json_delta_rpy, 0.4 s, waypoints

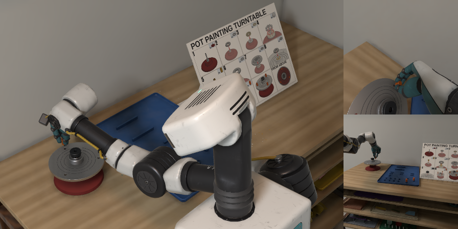R 759 -128 851, 0 0 -100, 100 -9 0, 4, tips 15 37 124, 24 54 126, 6 57 125, -10 43 56, -22 42 51. Base. Camera -356 542 1930, 56 -56 -62, -71 -71 0

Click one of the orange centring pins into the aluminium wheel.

{"arm": {"position": {"x": -0.1, "y": 0.4, "z": -1.3}, "rotation": {"roll": 0.0, "pitch": -0.1, "yaw": 0.0}, "grip": 0.00, "thumb": {"thumb_x": 1.0, "thumb_y": 15.0, "thumb_z": -5.0}, "index": {"index_x": -2.1, "index_y": -8.0, "index_z": -3.0}, "middle": {"middle_x": -0.3, "middle_y": -8.5, "middle_z": -3.9}, "ring": {"ring_x": -0.1, "ring_y": 0.2, "ring_z": -0.1}, "little": {"little_x": 0.4, "little_y": 0.0, "little_z": -0.1}}}
